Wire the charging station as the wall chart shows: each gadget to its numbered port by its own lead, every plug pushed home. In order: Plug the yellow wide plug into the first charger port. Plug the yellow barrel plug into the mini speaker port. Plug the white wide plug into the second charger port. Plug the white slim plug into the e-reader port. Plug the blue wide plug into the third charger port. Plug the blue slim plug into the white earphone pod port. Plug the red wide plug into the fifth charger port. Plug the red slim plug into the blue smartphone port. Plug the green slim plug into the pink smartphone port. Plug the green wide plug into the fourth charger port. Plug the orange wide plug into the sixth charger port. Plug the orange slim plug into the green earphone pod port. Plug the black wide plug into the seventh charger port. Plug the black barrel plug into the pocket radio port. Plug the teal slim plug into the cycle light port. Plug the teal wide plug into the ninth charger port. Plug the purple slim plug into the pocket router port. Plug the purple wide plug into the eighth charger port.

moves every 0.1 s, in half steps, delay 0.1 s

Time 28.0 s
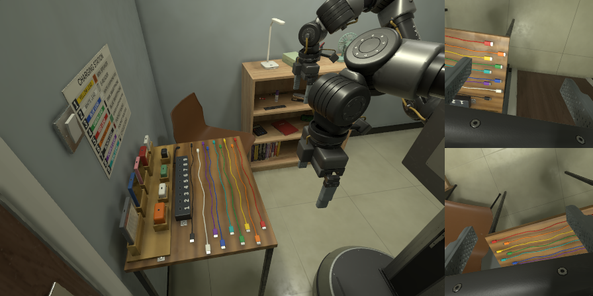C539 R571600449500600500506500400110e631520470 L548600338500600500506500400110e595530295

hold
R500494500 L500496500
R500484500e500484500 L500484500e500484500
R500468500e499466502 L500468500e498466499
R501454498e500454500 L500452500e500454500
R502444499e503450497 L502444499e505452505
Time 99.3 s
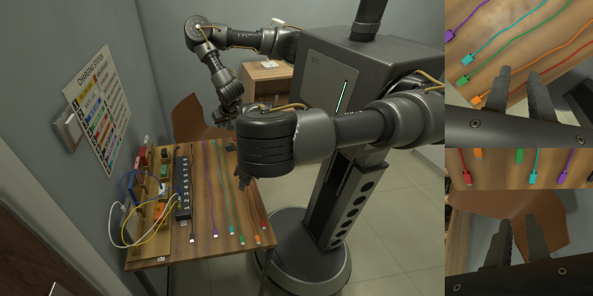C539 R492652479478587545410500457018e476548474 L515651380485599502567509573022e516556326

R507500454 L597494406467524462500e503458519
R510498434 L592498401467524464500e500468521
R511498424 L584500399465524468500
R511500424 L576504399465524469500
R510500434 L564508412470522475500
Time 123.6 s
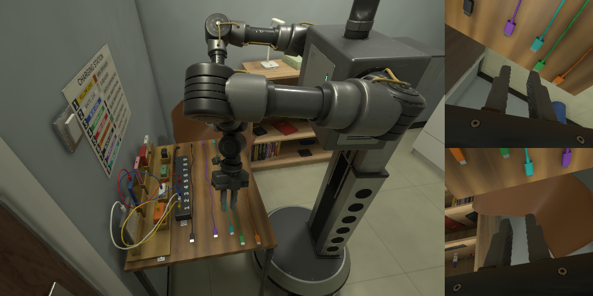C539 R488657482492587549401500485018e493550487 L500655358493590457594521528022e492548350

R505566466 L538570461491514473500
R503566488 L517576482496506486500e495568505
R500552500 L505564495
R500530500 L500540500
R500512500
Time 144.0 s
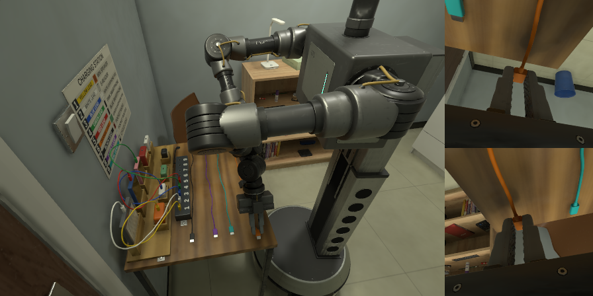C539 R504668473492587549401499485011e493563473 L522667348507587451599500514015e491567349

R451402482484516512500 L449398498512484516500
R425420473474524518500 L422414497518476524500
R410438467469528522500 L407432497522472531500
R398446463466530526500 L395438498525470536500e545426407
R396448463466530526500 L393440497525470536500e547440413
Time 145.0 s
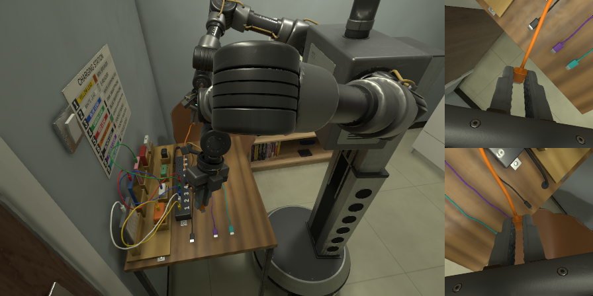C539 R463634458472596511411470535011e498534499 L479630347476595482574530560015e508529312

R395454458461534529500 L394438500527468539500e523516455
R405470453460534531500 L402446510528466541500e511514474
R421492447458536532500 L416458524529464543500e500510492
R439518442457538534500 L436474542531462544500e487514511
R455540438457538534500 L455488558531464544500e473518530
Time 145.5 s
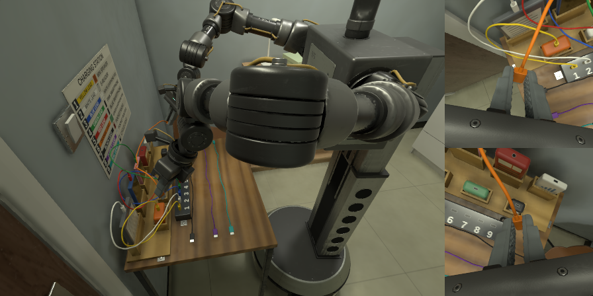C539 R438624447449586491436469570011e497538503 L453616348448585492540532586015e513531304

R473558434457536534500 L471498567530466542500e461518549
R482570431455538533500 L479504567531466540500
R489578428455538533500 L487506554524472532500
R492580433460534531500 L493504540516480523500
R499580452471526523500 L497502520509490513500
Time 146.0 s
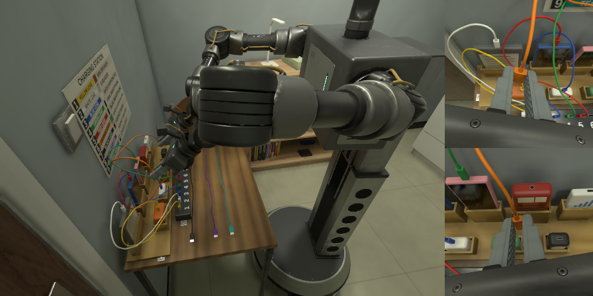C539 R430640428421559485475491596011e493561496 L445615364423563492501513599015e503536317

R502576469481516516500 L500500506
R504568485
R504554493
R504532499
R504514499
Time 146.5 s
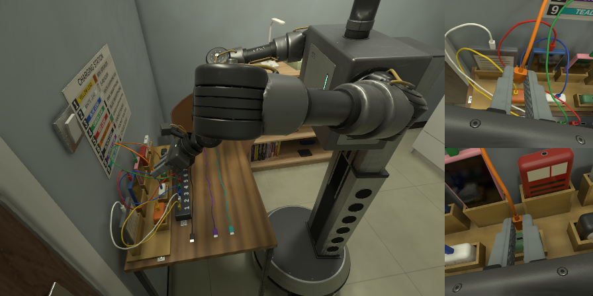C539 R429657423414550487485500599011e494579487 L445615366421560492498511599015e501536322

hold
hold
hold
hold
L501500498
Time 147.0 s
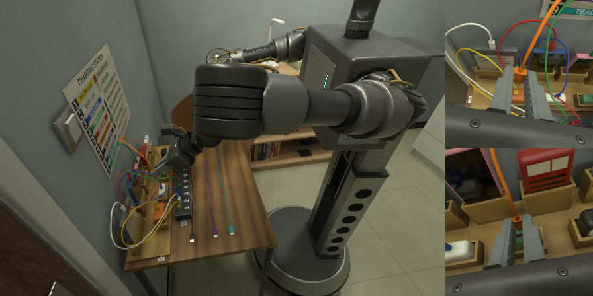C539 R429657423415550487485500599011e494580486 L445615366421560492498511599015e501536322

hold
hold
hold
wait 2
R501502498
R501506496
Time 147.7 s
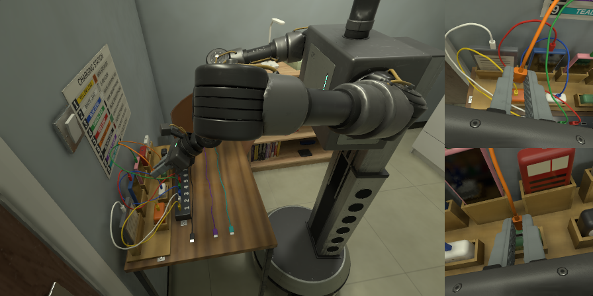C539 R429657423415550487485500599011e494580486 L445615366421560492498511599015e501536321

R501510496
R501510496
R501510496
R501510496
R502510499
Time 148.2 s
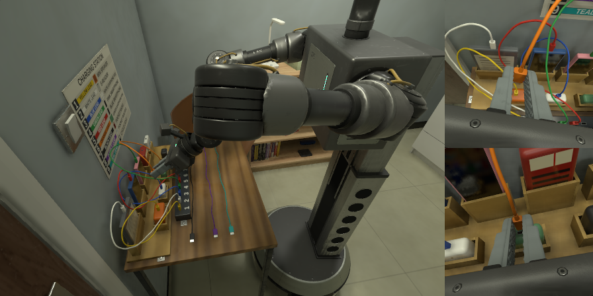C539 R430660422415550487485500599011e494582485 L445615366421560492498511599015e501536321

R502510501
R500512500
R500514500500500500500
R500518500
R498522499 L498502499
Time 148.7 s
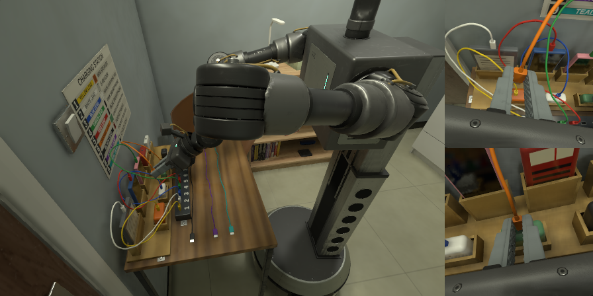C539 R430661422414549487485500599011e494583484 L445615366421560492498511599015e501536321

R498524499
R498524501
R498502499501500498500
hold
hold
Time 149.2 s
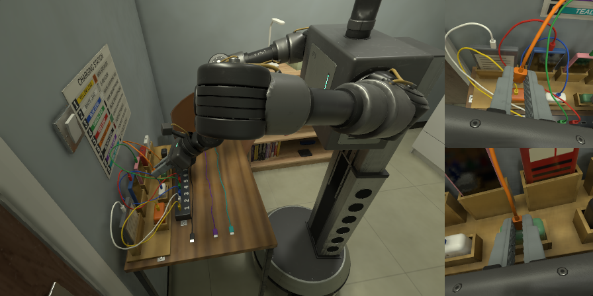C539 R430662421413548487485500599011e495584483 L446615366421560492498511599015e501537321

hold
hold
hold
hold
hold
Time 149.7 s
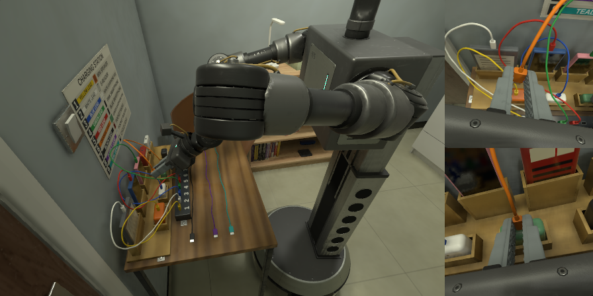C539 R430662421414549487485500599011e495584483 L445615366421560492498511599015e501536321

R500500500
hold
hold
hold
R500500500500500500510
R500500500500500500507
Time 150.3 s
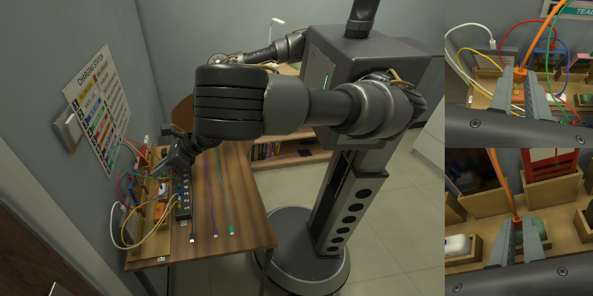C539 R430662421414549487485500599011e495584483 L445615366421560492498511599015e501536321

hold
hold
hold
R512490501
R529476506501500498500
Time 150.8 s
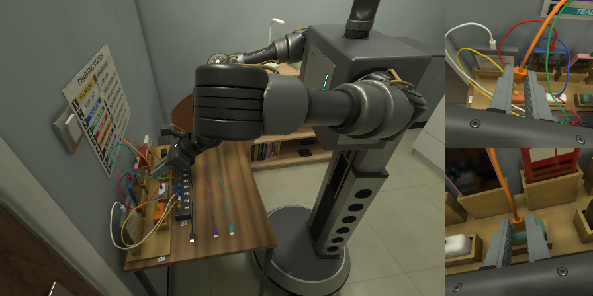C539 R430662421414549487485500599018e495584483 L445615366421560492498511599015e501536321

R539464517510492494500
R538464529528482489500
R529472537542474485500 L509512507502502501500
R518482540550470483500 L519534514504502499500
R510488544555466480500 L531560523508504500500
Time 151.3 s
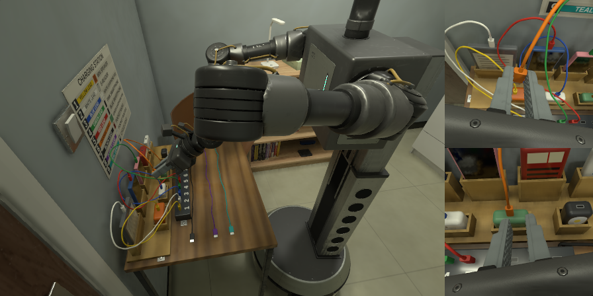C539 R439655428420559487471481594018e493576491 L446617367421560493499510599015e501537321

R509490548553466480500 L542578535510508501500
R511490557554466478500 L547590548513508499500
R514488562553466475500e499434496 L545590560511506499500e472572555
R516488569551468473500 L537582575508504500500e467568590
R516488575552468471500e505458505 L529574589e469568618
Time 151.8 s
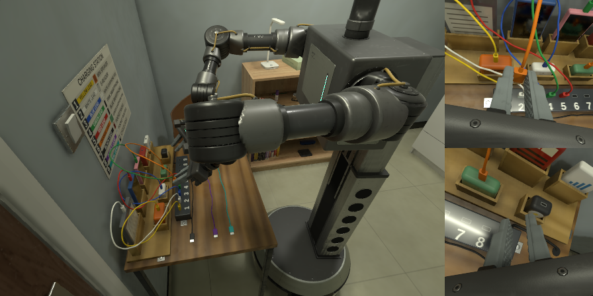C539 R441652439434575496442453567018e493560492 L456635376421561502503502600015e495553328

R517490581550468468500e506474516 L523568598e477562637
R517490588549468466500 L518562600e490546649
R520488593548468463500e503476511 L507556602499496502500e502544644
R521488595546470463500e503486511 L493550600500492506500e514554628
R522492601545472458500e502492507 L473548588499486510500
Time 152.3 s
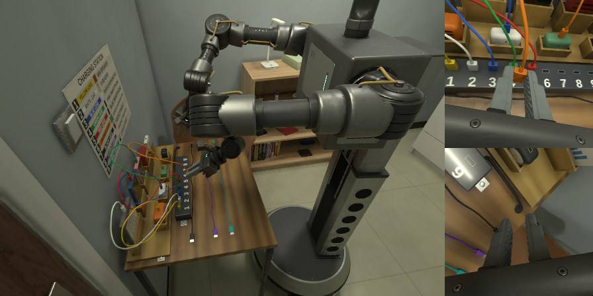C539 R446649463458589518413455519018e493551495 L460654404420560502503500600015e491567362

R520494607543474456497e501490496 L454540570500480515500
R516504613540478453500 L447530541500478515500e523558558
R510512613536482454500 L449522513499480512500
R502516596527490462500 L464512496500488508500
R493518571519496476500 L481504493
